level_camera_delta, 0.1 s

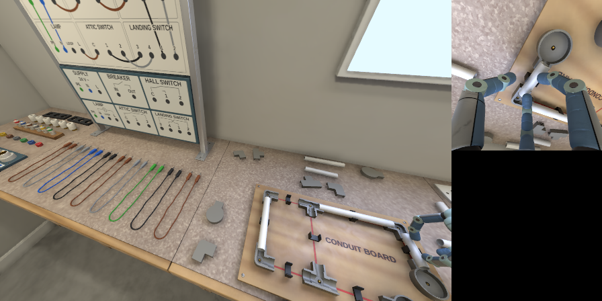R 505 425 125, -6 100 1, -95 -6 30, 38, tips 0 -28 146, 23 14 146, -23 14 147. Base. Camera 483, 0 65 76, 100 0 0

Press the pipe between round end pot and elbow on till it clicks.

R501512500498500494501t500500500i500500500m500500500 B500500500
